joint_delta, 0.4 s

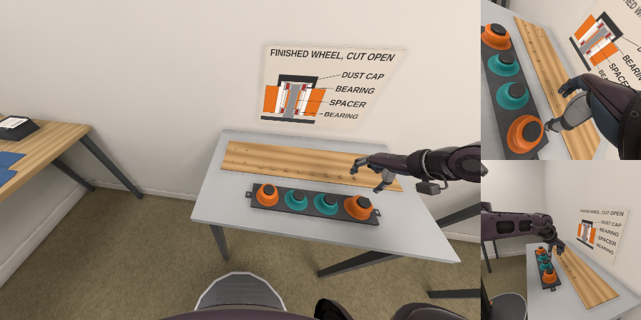R joints 65 99 -67 119 96 -50 -6, 389 -356 982, 0 0 -100, 90 43 0, 58, tips 12 5 105, 20 75 106, 5 75 106, -8 34 55, -18 33 50. Torso joints 643. Base. Camera 128 -3 1362, 66 1 -75, 1 -100 0

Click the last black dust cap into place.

R514465536485492450527512t500494499i500506499m500506499r500500500l500500500 B500500500
